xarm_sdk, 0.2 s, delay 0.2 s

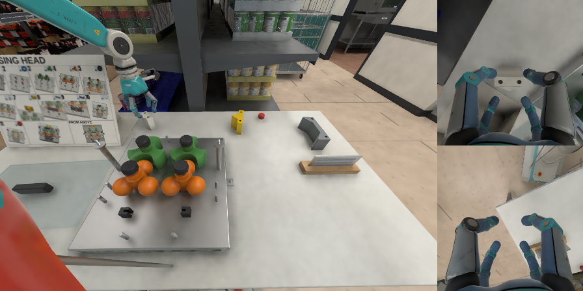R 381 -340 1014, -1 1 -100, 63 78 0, 54, tips 0 -34 123, 34 0 123, 0 34 123, -34 0 123. L 431 538 905, 1 -1 -100, 43 -90 1, 61, tips 0 38 123, 38 0 123, 0 -37 124, -37 0 123. Base. Head 30 46. Camera 146 40 1216, 60 35 -72, 50 -87 0
right.set_servo_cartesian([381.2, -339.8, 1014.2, -180.0, -0.6, 141.0])
right.set_gripper_position(363)
right.move_thumb(0.0, -33.7, 122.9)
right.move_index(33.7, 0.0, 122.8)
right.move_middle(0.0, 33.6, 123.0)
right.move_ring(-33.6, 0.0, 123.2)
left.set_servo_cartesian([430.9, 537.8, 905.2, 179.4, -0.4, 25.7])
left.set_gripper_position(413)
left.move_thumb(0.0, 37.6, 123.3)
left.move_index(37.7, 0.0, 123.4)
left.move_middle(0.0, -37.1, 123.6)
left.move_ring(-37.2, 0.0, 123.2)
base.move(0.0, 0.0, 0.0)
head.move(29.9, 45.9)

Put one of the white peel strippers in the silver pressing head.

right.set_servo_cartesian([381.1, -339.9, 1014.2, -180.0, -0.6, 141.0])
right.set_gripper_position(360)
right.move_thumb(0.0, -33.1, 122.8)
right.move_index(33.2, 0.0, 122.6)
right.move_middle(0.0, 33.3, 123.0)
right.move_ring(-33.3, 0.0, 123.2)
left.set_servo_cartesian([429.9, 537.7, 876.9, 179.5, -0.4, 26.2])
left.set_gripper_position(414)
left.move_thumb(0.0, 37.8, 123.3)
left.move_index(38.0, 0.0, 123.4)
left.move_middle(0.0, -37.4, 123.6)
left.move_ring(-37.4, 0.0, 123.2)
